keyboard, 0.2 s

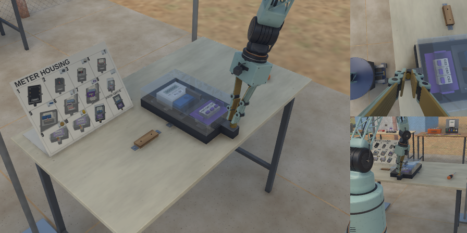R 227 868 1095, -20 97 -13, -54 0 84, 14. Camera 966, 0 62 78, 100 0 0

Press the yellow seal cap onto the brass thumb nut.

> f7 x14
